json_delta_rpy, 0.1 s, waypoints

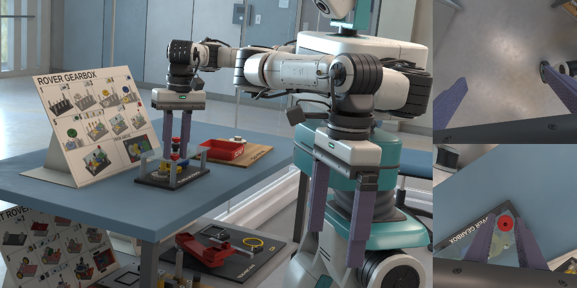R 419 -181 945, 1 0 -100, 99 17 1, 32. L 314 516 995, 0 0 -100, 0 -100 0, 128. Base. Camera 756 1340 1351, -27 -93 -23, -96 26 8

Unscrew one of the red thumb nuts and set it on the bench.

{"right": {"position": {"x": 0.3, "y": 0.3, "z": -0.6}, "rotation": {"roll": 0.0, "pitch": 0.2, "yaw": -9.4}, "grip": 0.02}, "left": {"position": {"x": 0.0, "y": -0.8, "z": -0.8}}, "base": {"forward": -0.9, "left": 0.0, "turn_left": 0.0}}
